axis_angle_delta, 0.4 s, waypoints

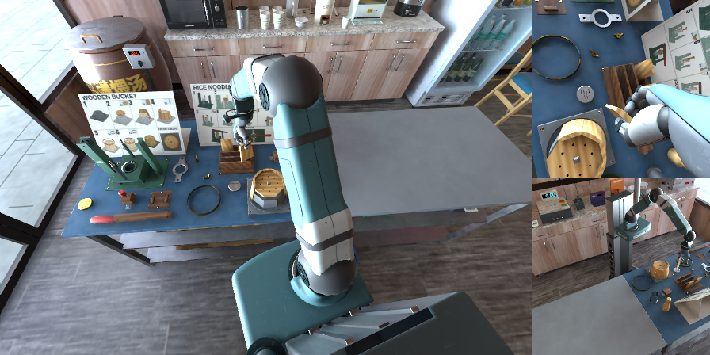R 556 28 222, -57 -20 -80, 75 26 -60, 4, tips 20 60 114, 23 78 98, 4 80 102. Base. Head -19 56. Camera 8 149 835, 53 -19 -83, -33 -94 0

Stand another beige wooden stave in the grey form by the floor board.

position: -4.1 -2.1 0.1; rotation: 0.00 0.00 -1.00 42.3; gripper: 0.0; thumb: 0.1 0.9 -0.6; index: 0.0 -0.2 0.0; middle: 0.0 -0.1 0.0
base: 0.0 0.0 0.0
head: 0.1 0.0
